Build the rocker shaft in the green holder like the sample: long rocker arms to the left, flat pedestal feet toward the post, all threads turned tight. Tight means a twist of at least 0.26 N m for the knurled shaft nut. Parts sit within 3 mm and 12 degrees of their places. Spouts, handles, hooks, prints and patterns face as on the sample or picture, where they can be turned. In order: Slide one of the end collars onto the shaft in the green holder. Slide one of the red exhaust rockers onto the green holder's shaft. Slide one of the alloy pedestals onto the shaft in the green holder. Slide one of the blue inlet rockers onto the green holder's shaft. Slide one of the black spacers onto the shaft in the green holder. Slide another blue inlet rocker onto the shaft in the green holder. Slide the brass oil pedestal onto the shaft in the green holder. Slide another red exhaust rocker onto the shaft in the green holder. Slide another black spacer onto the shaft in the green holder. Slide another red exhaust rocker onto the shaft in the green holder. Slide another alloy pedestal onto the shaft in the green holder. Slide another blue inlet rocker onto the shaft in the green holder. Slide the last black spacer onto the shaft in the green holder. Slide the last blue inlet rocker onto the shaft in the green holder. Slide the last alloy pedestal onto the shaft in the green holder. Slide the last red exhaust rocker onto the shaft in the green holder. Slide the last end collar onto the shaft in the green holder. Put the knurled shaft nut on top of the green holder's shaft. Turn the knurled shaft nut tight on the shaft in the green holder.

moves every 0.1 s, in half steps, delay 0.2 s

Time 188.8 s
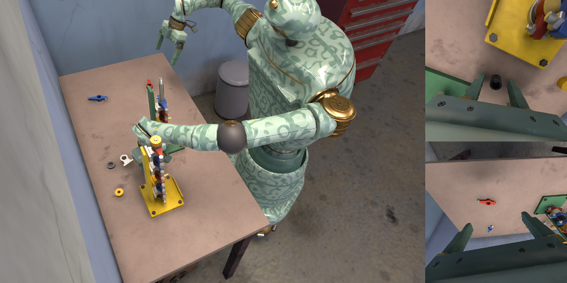C553 R465713518467591475561500421106e525681588 L461754406500600499422500438050e525672385

L502500499
L507490501500498500500
L518476505500494500500
L535472510500486500500
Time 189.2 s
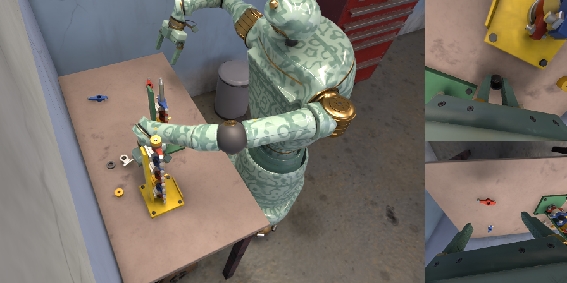C553 R465713518467591475561500421106e525681588 L462753407500600500422500437022e525671384

L563484517500476500500
L581496523500468500500e516442464
L588500524502466499500e513442476
L572506518501472497500e509462487
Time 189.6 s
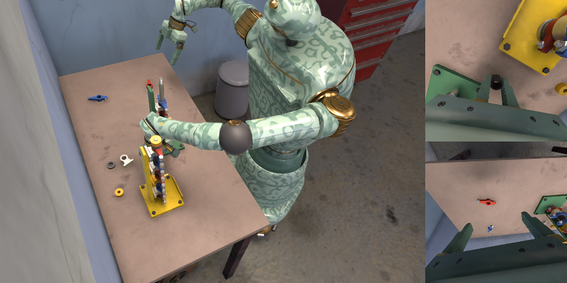C553 R465713518467591474561500421106e525681588 L471750409499600499431499427022e527660376

L542520510501484497500e505496491
L518524505499492498500e502522490
L508516503500496500500e500524491
L505506502e501512493
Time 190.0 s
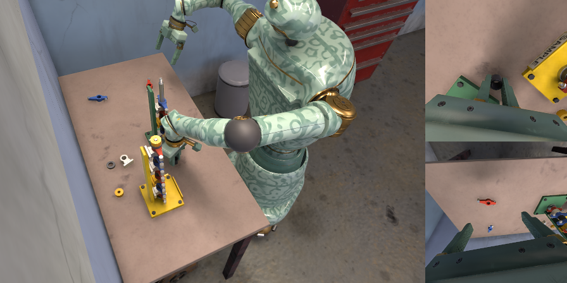C553 R465713518467591474561500421106e525680588 L484752413500600500444500417022e529658374

L503502501
R500498500
hold
hold
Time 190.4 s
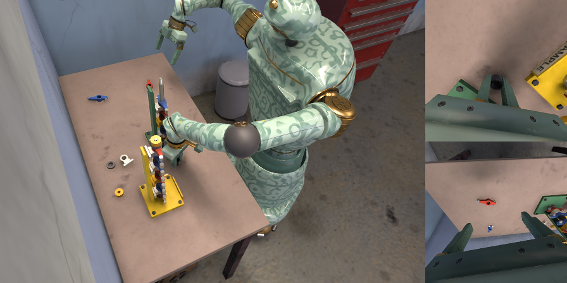C553 R465713518467591474561500421106e525681588 L484754413500600500445500416022e529659373

L502502499500500500528
hold
hold
hold
L500496500502500505500
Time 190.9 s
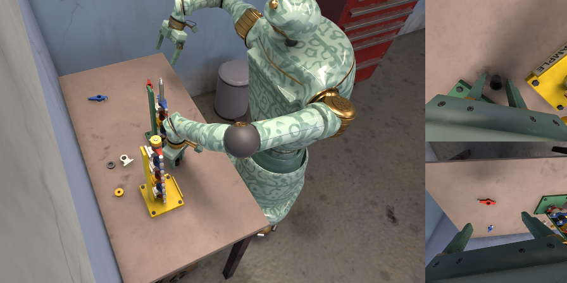C553 R464713518467591475561500421106e525681588 L485754413500600500445500416050e529659373

L500490500508500512500
L498486501514500520500
L498486501517500527500
L497488499519500531500
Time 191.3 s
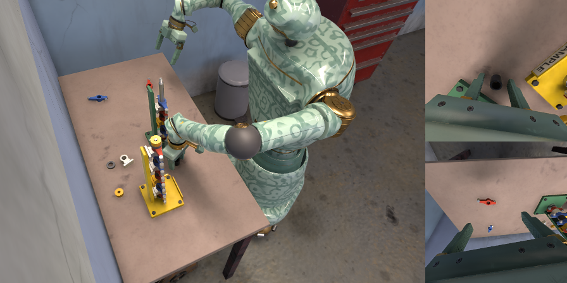C553 R464713518467591474561500421106e525681588 L484753413492600505446500416050e531658368

L497494499521500532500
L498496501521500532500
L499496503521502532500
L498496501521502532500
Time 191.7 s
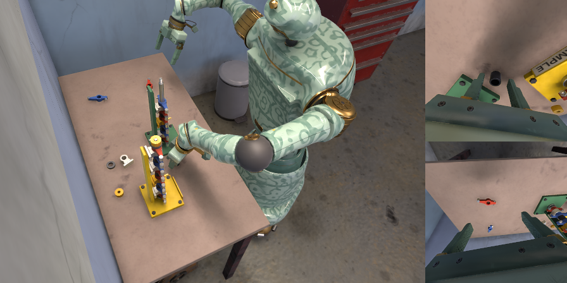C553 R464713518467591474561500421106e525681588 L484751413472594518446500416050e539659357

L498502501521500532500
L498504501520500528500
L499504498515500524500
L499502498509500516500
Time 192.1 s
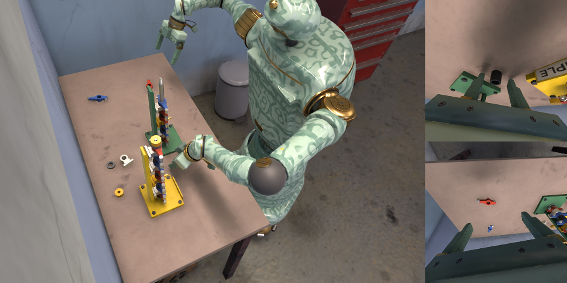C553 R465713518467591474561500421106e525681588 L484751414452581532445500416050e549671346

L500502500503500507500
hold
hold
hold
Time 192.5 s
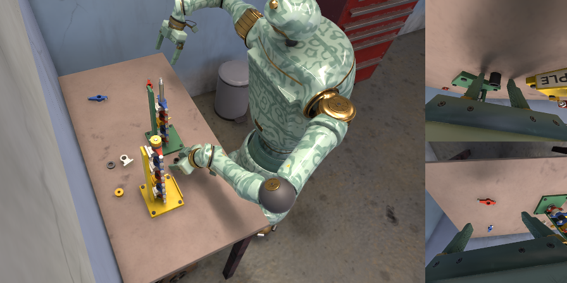C553 R464713518467591474561500421106e525681588 L483752414444575536445500416050e553677343

hold
L500498500500500500460
L500498500501500502460
L500500500501500502460
L502500499500500500478
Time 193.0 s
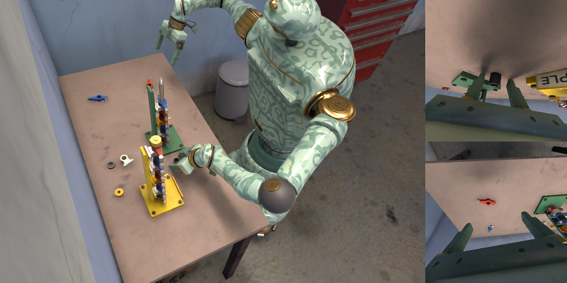C553 R464713518467591475561500421106e525681588 L483751414444574537445500416023e553677343

hold
hold
L501484502
L501458502
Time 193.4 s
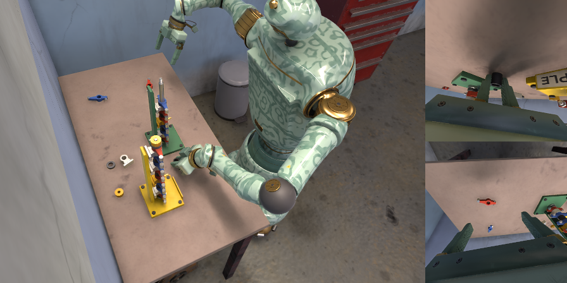C553 R464713518467591475561500421106e525681588 L483751414444574537445500416022e553677343

L499426503500496500500
L498404505500488500500
L497394508500478500500e495434504
L495396513500468500500e486436513
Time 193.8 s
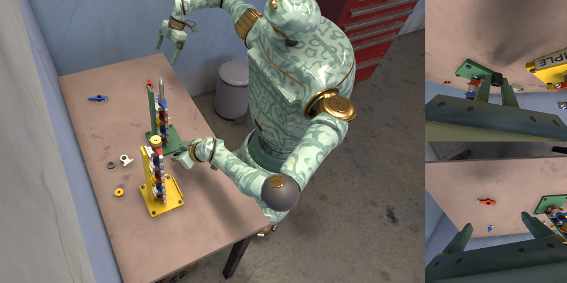C553 R464713518467591475561500421106e525681588 L483738414442574534449500414022e554668342

L492400517500464500500e478436523
L492402517500462500500
L492402517500462500500
L492402517500462500500
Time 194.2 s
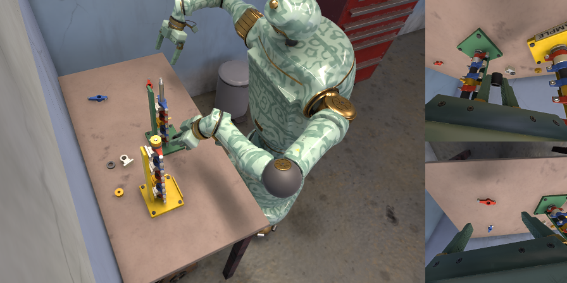C553 R464713518467591475561500421106e525680588 L481716417436574518473500404022e550654346

L492402517502462499500
L492402517502462499500e491406561
L494402516500462500500e498402569
L494402516500462500500
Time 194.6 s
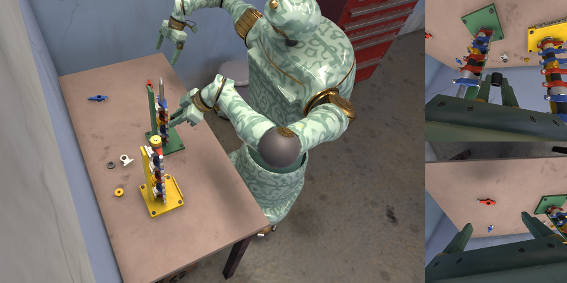C553 R464713518467591475561500421106e525680588 L479692420433574497504501400022e546635358

L493404514500462500500
L491404515500462500500
L485414529500466500500
L471432553500470500500
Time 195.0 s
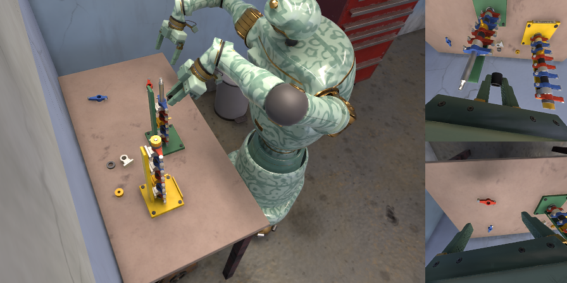C553 R464713518467591475561500421106e525680588 L477674423436574481529500404022e548617373

L465462562500478500500
L466490555500488500500
L476502535
L490504516
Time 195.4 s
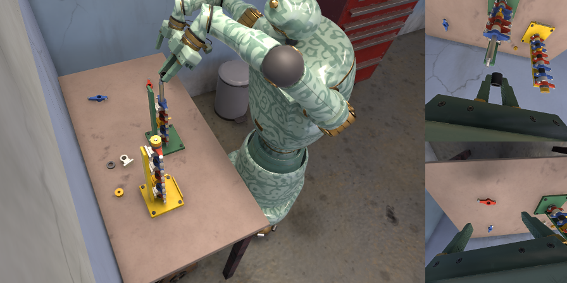C553 R464713518467591475561500421106e525680588 L470665435441575469546500411022e544612393

hold
hold
hold
hold
hold
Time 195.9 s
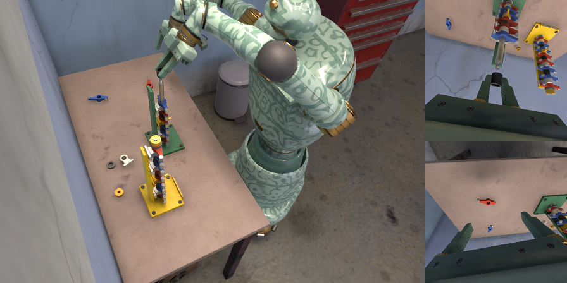C553 R464713518467591475561500421106e525680588 L469665436441575470545500411022e543613395

L501508502
L499518503
L499532503
L501540502
L503548501
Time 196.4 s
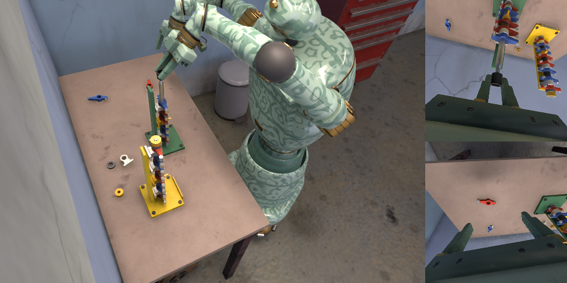C553 R464713518467591474561500421106e525680588 L469669437441575470545500411022e542615396

L503558501
L500576500
L500584500
L500570500
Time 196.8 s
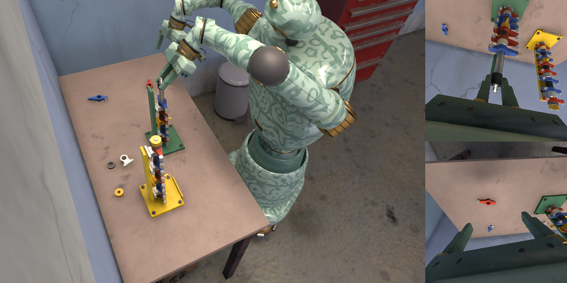C553 R465713518467591475561500421106e525680588 L469683437441575470545500411022e538619396

L501546502
L500520500
hold
L500502500500500500500
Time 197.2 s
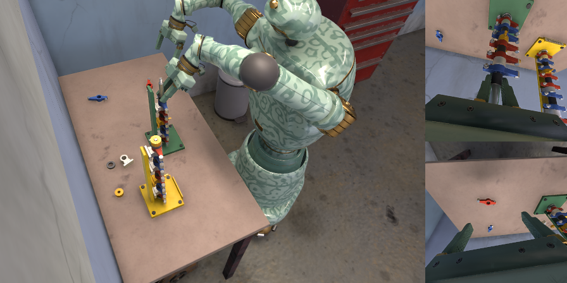C553 R465713518467591474561500421106e525680588 L469693437440574470545500411022e535623397

hold
hold
L501502502502500499526
hold
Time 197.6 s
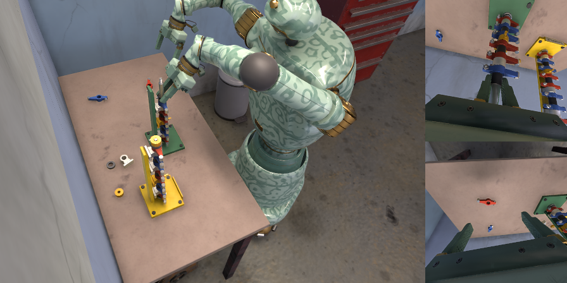C553 R465713518467591475561500421106e525680588 L469693437440574470545500411022e535623397

L500500500
hold
R497500499 L505496502
R478508490497504503500 L526492513
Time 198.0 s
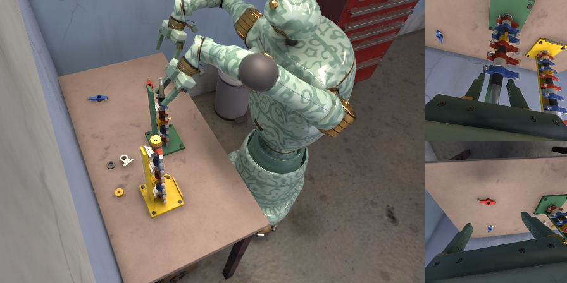C553 R464713518467591474561500421106e525680588 L469694437440574470545501411048e535623397

R454516481495508504500 L550488519
R431524474494514507500 L569492497501502497500
R415532468495518509500 L576500465502504495500
R406534464493518510500 L568508432503504492500
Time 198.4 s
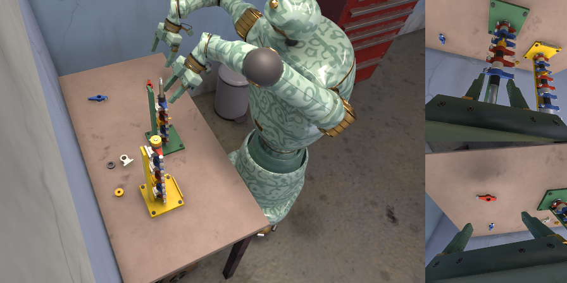C553 R455716515463589474556500417106e518676586 L478692439440575471545501410048e539618397

R406534462494518511500 L556514411502506490500e533498399
R406534462494518511500 L549516401504506489500e537512384
R406534462494518511500e427470445 L545516396504504489500
R406534464494518511500e428486438 L545516396504504489500
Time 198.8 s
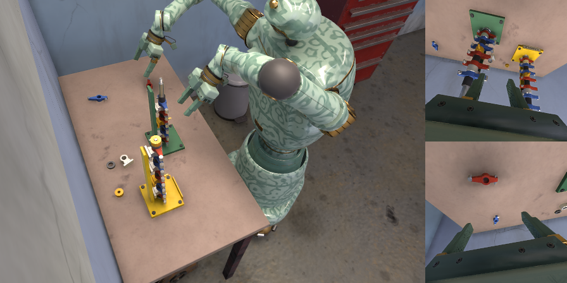C553 R435725507454585477545500411106e502664578 L491695422443579476540501409048e546617377

R408536463494518511500e430492433 L545516396502506490500
R408534463495518513500 L542512395502506490500
R409534465495518513500 L542512395504504489500
R406534464494518511500 L540512394502504490500
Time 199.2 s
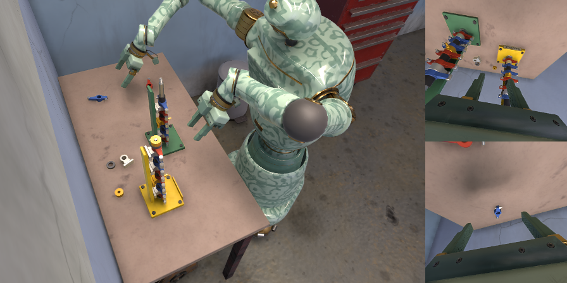C553 R415732499444581481533500405106e487662564 L500698400448583480536501407048e560623353

R412534466496518511500 L540512396502504490500
R428528471498516510500 L543514397502504490500
R449518479500510509500e472514444 L545516396502504490500
R471508489498506505500 L547516400500504491500
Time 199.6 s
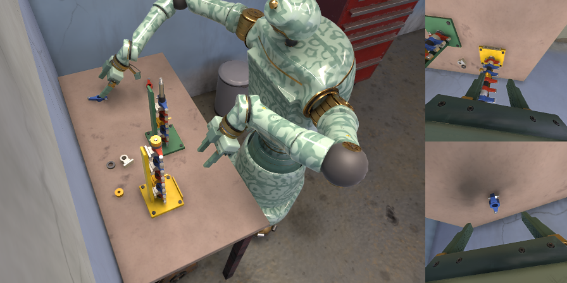C553 R397740492436576486521500402106e476666547 L509701378453587485533501406048e582635336

L553518403500504491500
L564520409501504493500
L575522418500504496500
L583524427498504496500
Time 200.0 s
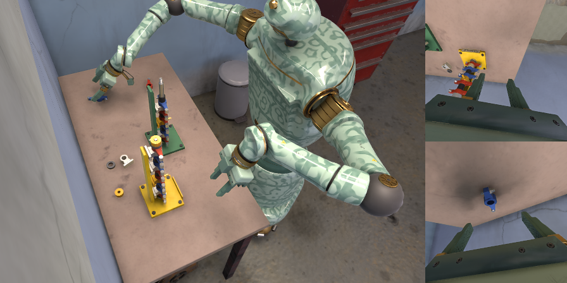C553 R393741491434574487518499402106e474667543 L520705358458590488529501404048e606650329

L589524435498504496500
L592524442499504498500
L593522449499504498500
L581520461
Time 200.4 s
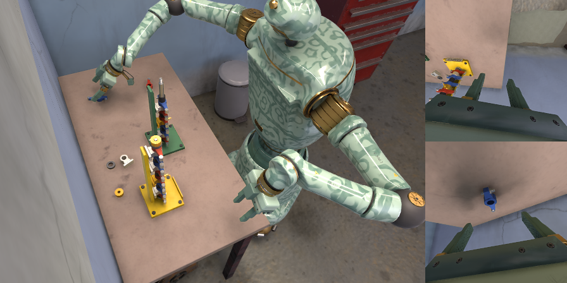C553 R393741491434574487518499402106e474667543 L541711343458590490525501403048e631669333

L560514473499502498500
L533508485
hold
R500500500 L502500499
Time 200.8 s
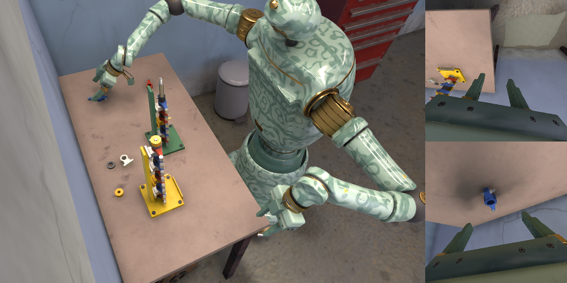C553 R393741491434574487518499402106e474667543 L552713338458590490524500403048e644680342

hold
R501502502500500500460
R504524505501500502460
R507546506503500501460
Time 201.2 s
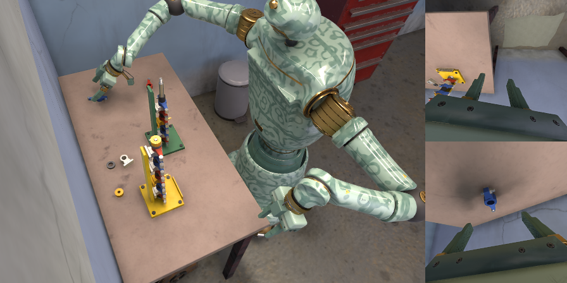C553 R393742491434574487518499402079e474667543 L552713338459591490524500403048e645680342

R507554506502502499488
R503548503
R503530501
hold
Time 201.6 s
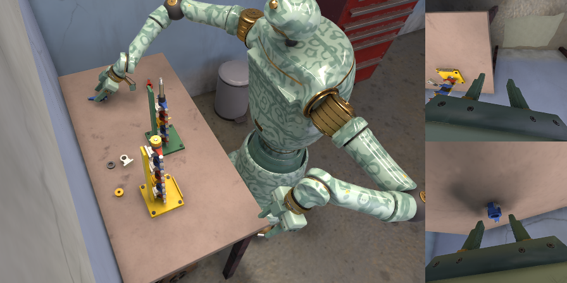C553 R394752492434575489517500402054e474672541 L552713338459591490524500403048e644680342

R500498500
hold
hold
hold
R500498500500500500460
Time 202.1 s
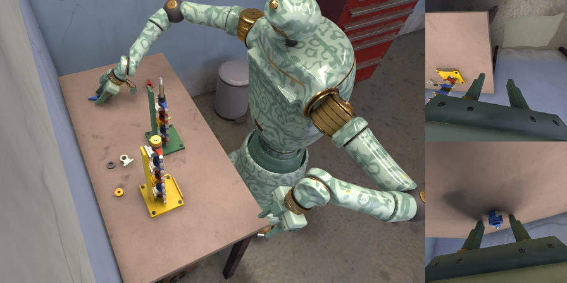C553 R394753492434574489517500402054e474673541 L552713338459591490524500403048e644680342

R500500500500500500460
R501500502500500500461
R503500501
R505492502500496500500
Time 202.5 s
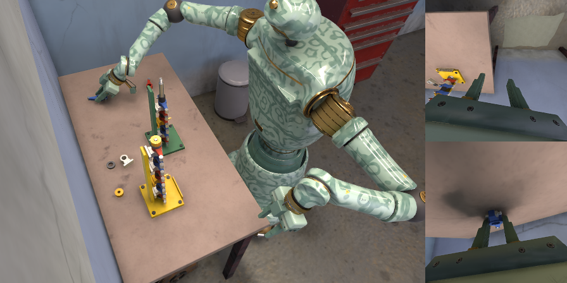C553 R394753492434574489517500402028e474673541 L552713338459591490524500403048e644680342

R515476504500492500500
R530470508499484503500e516476541
R548482513499474503500
R561494518500468500500
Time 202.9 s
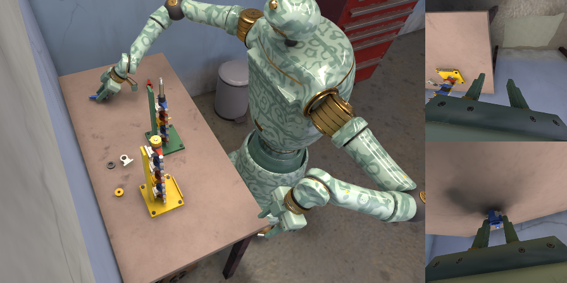C553 R397750493435574484524500403028e476670546 L552713338459591490524500403048e644679342

R564500519500464500500
R566500518500464500500e542500564
R566500518500464500500e542502558
R551506514500472500500e535506543
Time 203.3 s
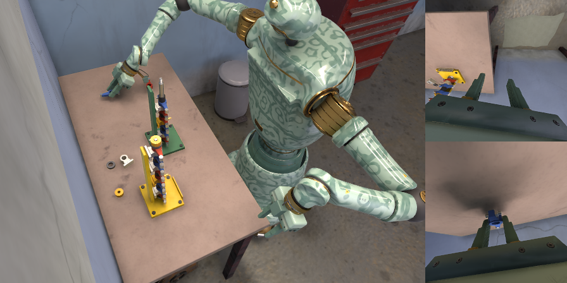C553 R411749497441574469547500412028e484669560 L552713338459591490524500403048e645679342

R530518508500482500500
R515524504500492500500
R508518503500496500500
hold
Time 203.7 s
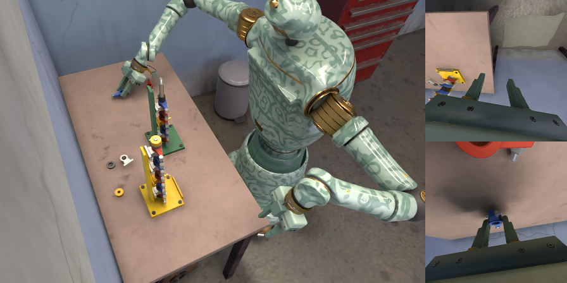C553 R418753499446574460560500420028e488671565 L552713338459591490524500403048e645679342

hold
R501502502
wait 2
R500502500500500500526
hold
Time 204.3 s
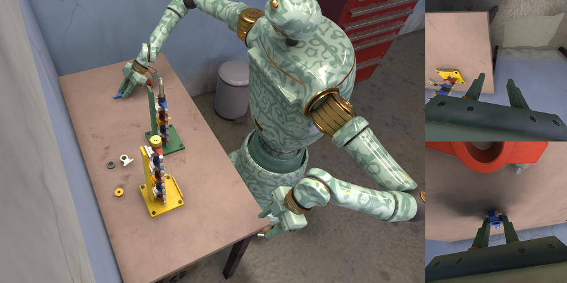C553 R419753499446574459560500420028e488671565 L552713338459591490524500403048e645679342

hold
hold
R501484502
R501460502500502500500
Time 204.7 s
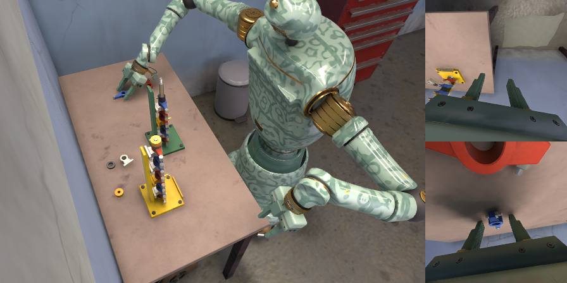C553 R419754499446574459560500420054e488671565 L552713338459591490524500403048e645679342

R503450501500510500500
R503456501500522500500
R500472500500532500500
R498486501499536498500
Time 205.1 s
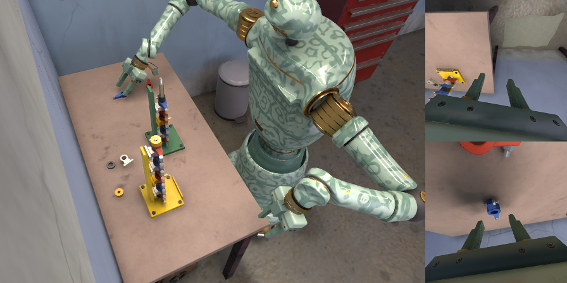C553 R419745499443574464554500416054e490669568 L552713338459591490524500403048e645679342

R498494501500536500500
R501496502500536500500
R501496502500536500500
R501498502500536500500
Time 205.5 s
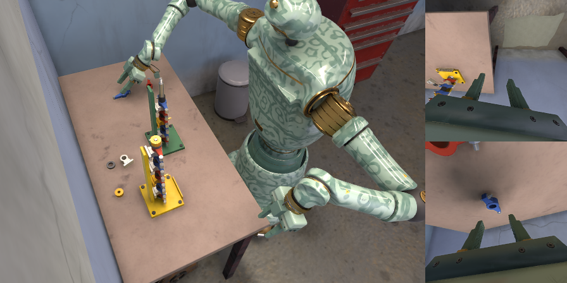C553 R419743499435574483526500403054e488670565 L552713338459591490524500403048e645679342

R501498502500536500500
R500498500500536500500e473496466
R500498500500536500500
R499496503500536500500
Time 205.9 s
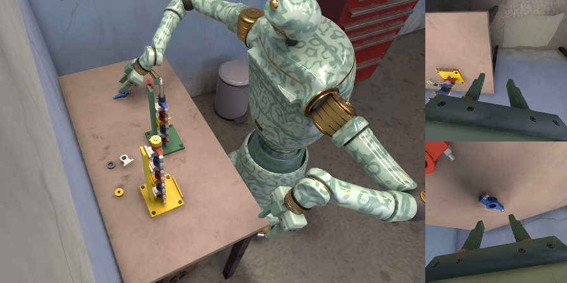C553 R419743500433574498503500400054e483671560 L552713338459591490524500403048e645679342

R499498503499538498500
R501498502499538498500
R501498502500536500500
R501498502500536500500
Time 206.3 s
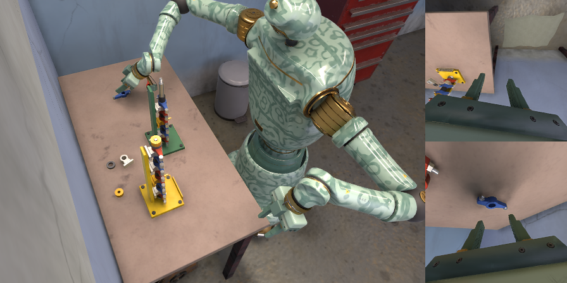C553 R418742500435574517475500403054e479671552 L552713338459591490524500403048e644679342

R501496502500536500500
R500496500500536500500
R500498500499536498500
R501498502499536498500
